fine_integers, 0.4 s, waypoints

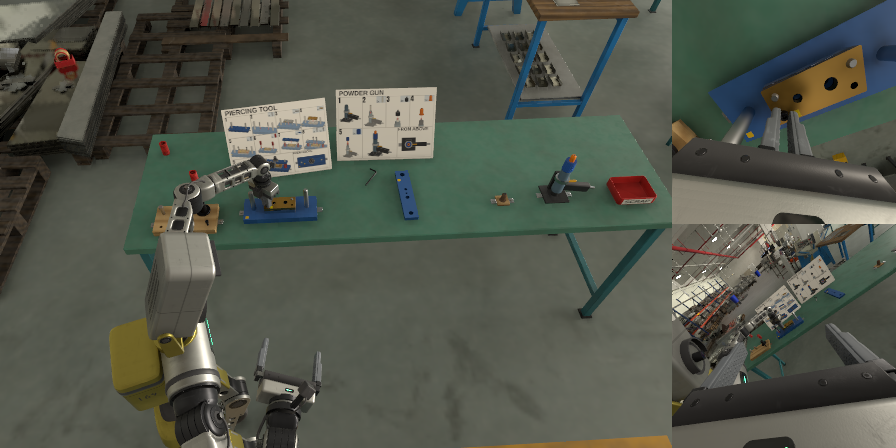R 288 -182 501, 37 91 -20, 83 -42 -36, 110. L 395 622 71, 1 -1 -100, 58 -81 1, 11. Base. Camera 239 -627 1518, 20 58 -79, 94 -34 -1
28809,-18165,50107,-17683,-7523,-11093,11000,39537,62212,7147,29844,9557,107,1126,0,0,0

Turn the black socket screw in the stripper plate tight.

28843,-18185,50093,-17682,-7519,-11090,11000,39627,62191,7147,29768,9620,180,2620,6,-3,0
